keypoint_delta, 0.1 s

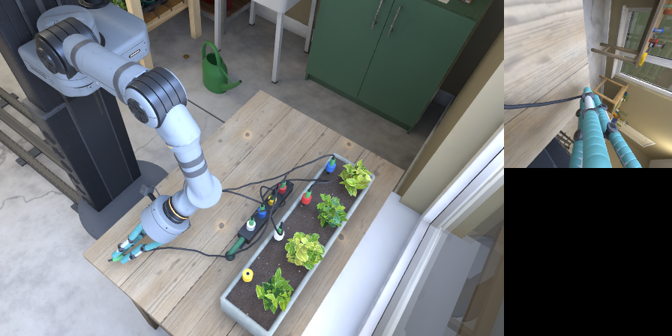R -278 927 371, -69 67 -26, -3 -39 -92, 14. Base. Camera 973, 4 82 57, 100 -5 0

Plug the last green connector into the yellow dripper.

R500439491527519499525533525 B500500500
